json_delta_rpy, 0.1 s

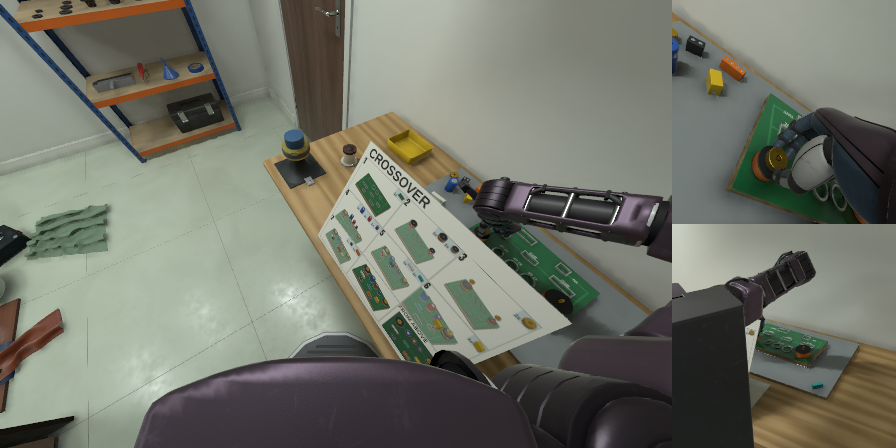R 422 -394 64, 0 0 -100, 27 -96 0, 17, tips 6 26 103, 21 57 106, 3 54 105, -8 34 48, -18 34 43. Base. Camera 120 -4 571, 54 0 -84, 0 -100 0

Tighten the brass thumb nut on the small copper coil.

{"arm": {"grip": 0.31, "thumb": {"thumb_x": 1.0, "thumb_y": -3.6, "thumb_z": 0.5}, "index": {"index_x": -0.2, "index_y": 2.3, "index_z": 0.1}, "middle": {"middle_x": 0.5, "middle_y": 2.7, "middle_z": 0.4}, "ring": {"ring_x": 0.0, "ring_y": -0.1, "ring_z": 1.1}}}
